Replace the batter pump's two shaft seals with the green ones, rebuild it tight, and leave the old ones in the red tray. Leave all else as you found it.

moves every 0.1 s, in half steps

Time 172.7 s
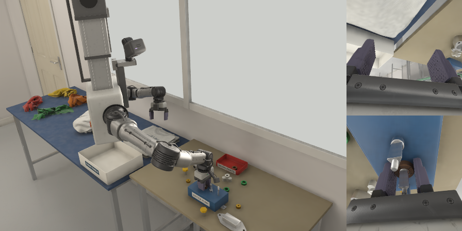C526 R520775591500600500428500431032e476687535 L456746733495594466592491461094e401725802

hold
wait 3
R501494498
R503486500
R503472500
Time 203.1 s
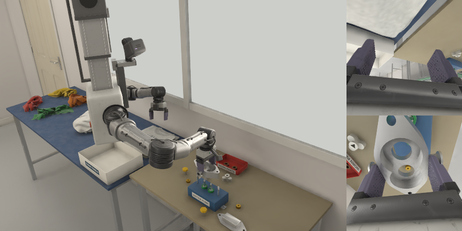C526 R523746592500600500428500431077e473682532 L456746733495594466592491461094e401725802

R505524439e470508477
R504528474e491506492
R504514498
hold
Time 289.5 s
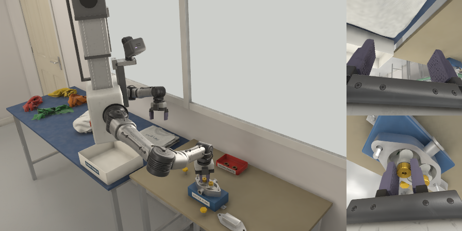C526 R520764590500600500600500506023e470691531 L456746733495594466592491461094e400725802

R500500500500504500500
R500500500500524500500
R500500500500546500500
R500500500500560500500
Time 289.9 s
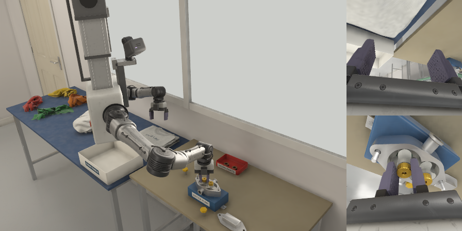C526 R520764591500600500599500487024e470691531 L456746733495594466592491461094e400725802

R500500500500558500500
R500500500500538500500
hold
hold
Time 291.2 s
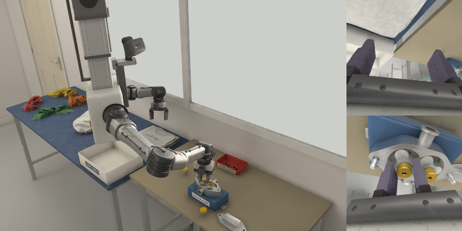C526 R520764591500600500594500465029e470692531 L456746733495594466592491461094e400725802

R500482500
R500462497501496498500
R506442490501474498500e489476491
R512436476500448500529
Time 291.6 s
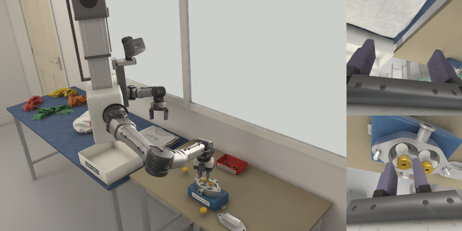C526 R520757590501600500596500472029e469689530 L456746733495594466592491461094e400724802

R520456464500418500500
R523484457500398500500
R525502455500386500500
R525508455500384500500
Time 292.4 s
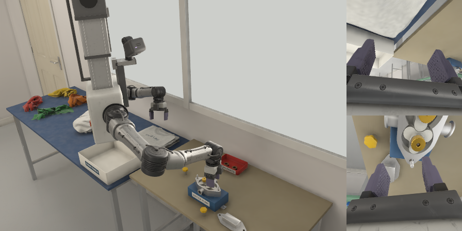C526 R529754573500600500546499589058e465687527 L456746733495594466592491461094e400724802

R526512454500384500500e498498499
R526512454500384500500e502500501
R526510454500384500500e502502501
R525510455498384499500e503504503
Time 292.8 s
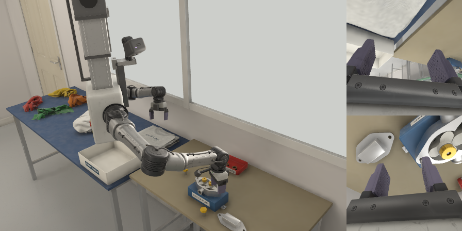C526 R535756563500600501457499590058e465687527 L456746733495594466592491461094e400724802

R525512455498384499500e503504503
R526512454498384499500e510504506
R526512454500384500500e510500506
R526514454500384500500
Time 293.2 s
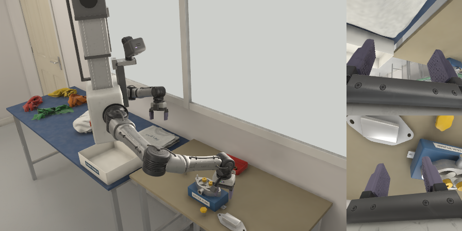C526 R540759553500600500405500530058e467688528 L456746733495594466592491461094e400725802

R526520454501384498500
R525532455498384499500
R523548457498392499500
R519572469500416500500
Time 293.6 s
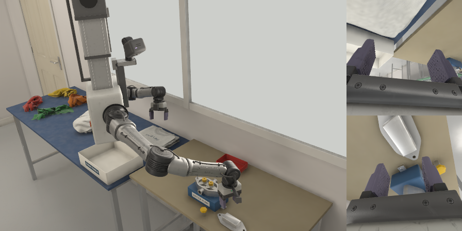C526 R545765544500600500412500452058e470691531 L456746733495594466592491461094e400725802

R511586478500444500500
R505576491498470499500
R503552497
R501524498
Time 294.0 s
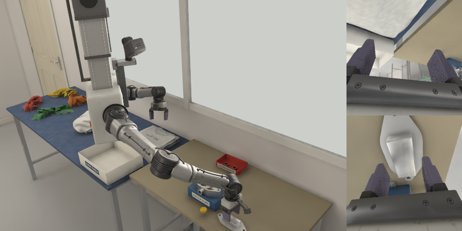C526 R547780541500600500428500431058e474697535 L456746733495594466592491461094e400725802

hold
R500500500
hold
R499502502
R500508500
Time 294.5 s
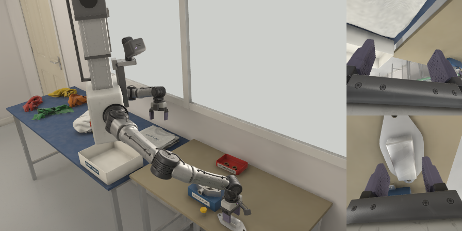C526 R547781541500600500428500431058e474698535 L456746733495594466592491461094e400725802

R500518500
R500526500e509508511
R500530500e511508512
R502526501
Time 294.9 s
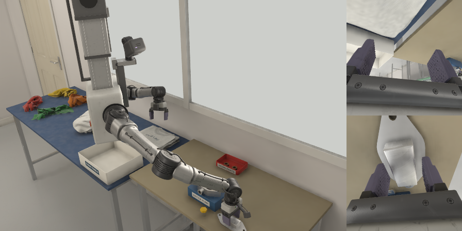C526 R547785541500600500427500431058e476699537 L456746733495594466592491461094e400724802

R500520500
R500510500
hold
hold
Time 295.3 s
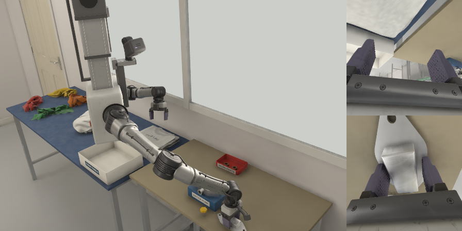C526 R547788541500600500428500431058e477701538 L456746733495594466592491461094e400725802

R500500500500502500470
hold
hold
hold
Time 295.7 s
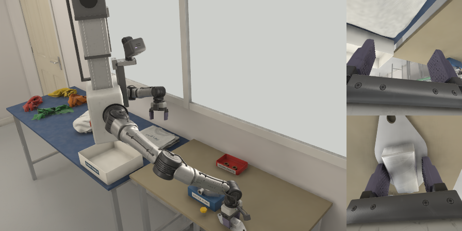C526 R547788541500600500427500432053e477701538 L456746733495594466592491461094e400725802

hold
hold
hold
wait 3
R500484500
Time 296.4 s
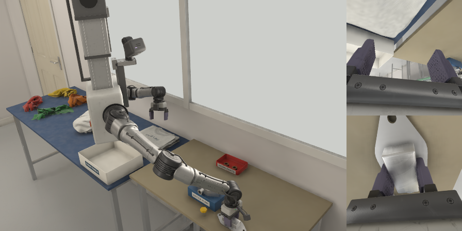C526 R547788541500600500427500432040e477701538 L456746733495594466592491461094e400725802

R501466498
R503436497501500498500
R503414497
R503402500
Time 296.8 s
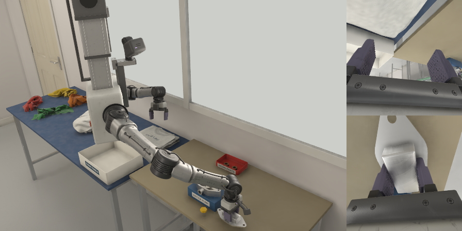C526 R547778541500600500427500432040e474696534 L456746733495594466592491461094e400725802

R502404501
R498408506
R493412515
R479426540
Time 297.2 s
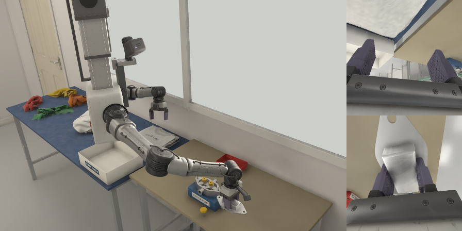C526 R546759542500600500427500432040e469689530 L456746733495594466592491461094e400725802

R466446568e480476483
R451476595
R445498608502498501500
R441510613
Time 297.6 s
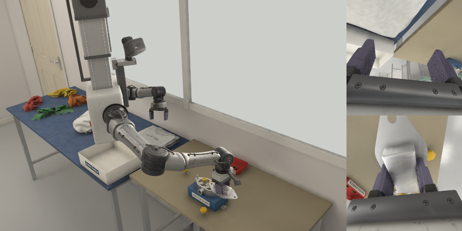C526 R539752557501600500427501432040e465686527 L456746733495594466592491461094e400725802

R441510613
R445510608
R451510598
R464514570e523504517
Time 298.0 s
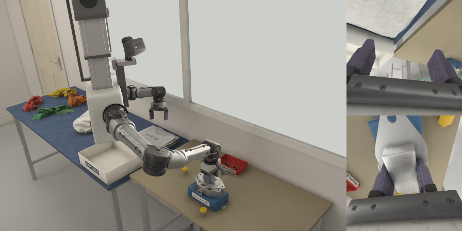C526 R526755581500600500427501431040e467688528 L456746733495594466592491461094e400725802

R479514540e515498510
R493508515
R499502504
hold
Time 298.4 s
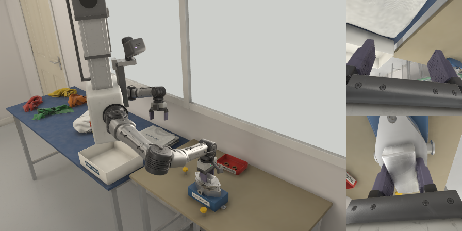C526 R523758587500600501428501431040e469688530 L456746733495594466592491461094e400725802

hold
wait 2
R501502498
R501506498
R501508498
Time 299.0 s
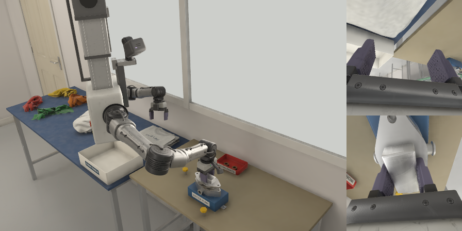C526 R523759586500600501428501431040e469688530 L456746733495594466592491461094e400725802

R502508501
R502508501
R500508500
R500508497
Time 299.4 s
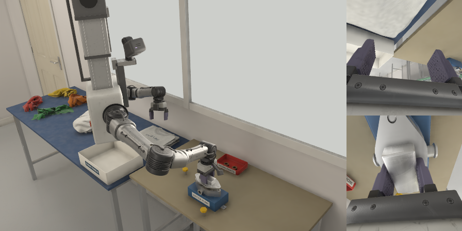C526 R523761587500600501428501431040e470689530 L456746733495594466592491461094e400725802

R501508498
R501508498
R500508500
R500508500
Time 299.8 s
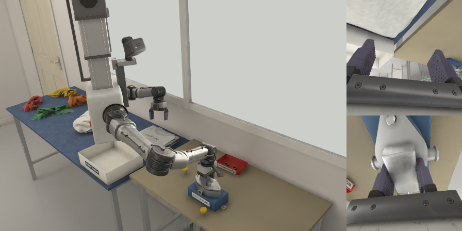C526 R523763586500600501428501431040e470690531 L456746733495594466592491461094e400725802

R502508501
R503508500
R500508500
R500512500500498500500
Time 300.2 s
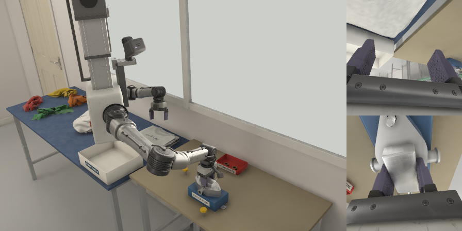C526 R523765587500600500427500431040e471690531 L456746733495594466592491461094e400725802

R498516499
R500498500500500500500
hold
hold
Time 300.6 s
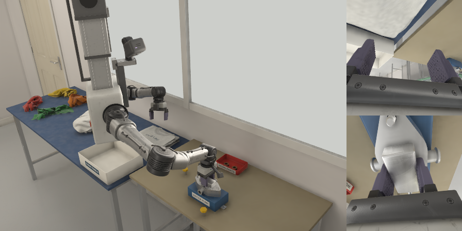C526 R523765587500600500427500431040e471690531 L456746733495594466592491461094e400725802

hold
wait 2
R500500500500500500516
hold
hold
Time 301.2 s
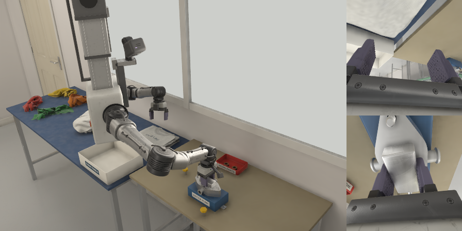C526 R523765587500600500427500431040e471690531 L456746733495594466592491461094e400725802

hold
hold
hold
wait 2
R500486500
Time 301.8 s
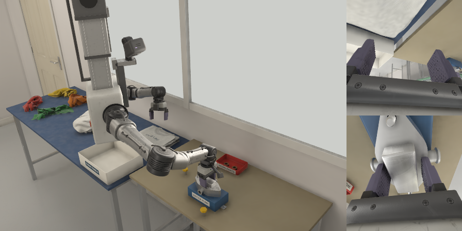C526 R523765587500600500427500431056e471690531 L456746733495594466592491461094e400725802

R498468499500498500500
R498444496
R498434487500494500490
R491446461500480500500
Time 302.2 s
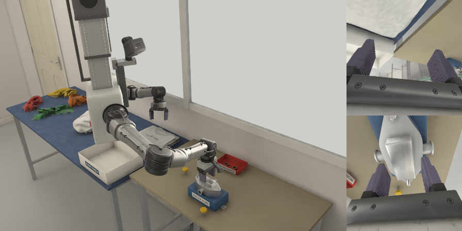C526 R523755586500600500429500430056e468687529 L456746733495594466592491461094e400725802

R482472432500462500500
R475506406500448500500
R473532396500442500500
R476554401500446500500
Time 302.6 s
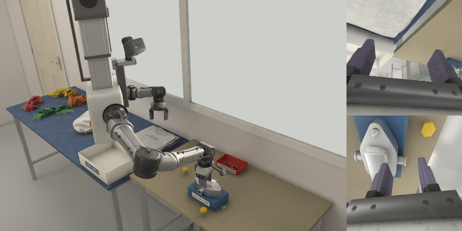C526 R519754568500600500455501410046e455686522 L456746733495594466592491461094e400725802

R479568419500454500500
R486578446500468500500
R492582469500482500500
R499566489
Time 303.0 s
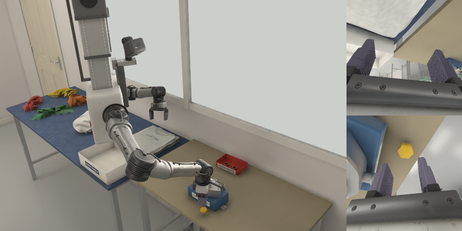C526 R515770556500600501478501402046e452687520 L456746733495594466592491461094e400725802

R500544497498498499500
R500520500
R500508500
hold
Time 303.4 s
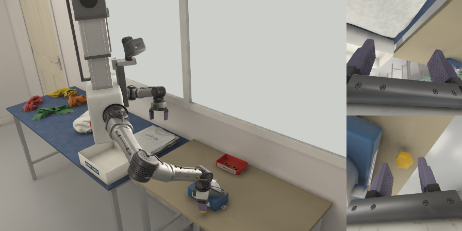C526 R515776556500600500479500402046e453689521 L456746733495594466592491461094e400725802

hold
R500506500
R500516500
R500526500
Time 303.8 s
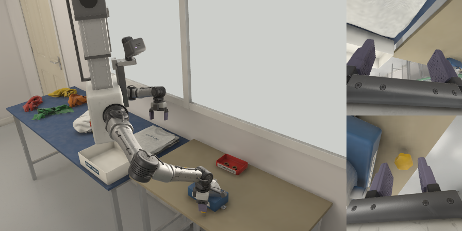C526 R516777555500600500479500402046e454689521 L456746733495594466592491461094e400725802

R502530501
R500528500
R500520500
R500510500
